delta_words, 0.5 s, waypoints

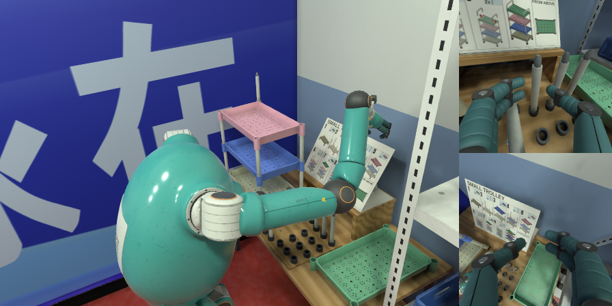R 465 537 1048, 49 71 51, 78 -11 -61, 31, tips 0 -25 145, 12 23 146, -12 24 147. L 267 952 1176, 94 33 6, 7 -1 -100, 34, tips 0 26 145, 12 -25 146, -12 -25 146. Base. Camera 1660, -5 48 88, 99 10 0

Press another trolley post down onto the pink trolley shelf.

R right 0 open 1t500500500i500500499m500500500 L right 29 down 3 close 21t500489500i500512500m500511500 B500500500
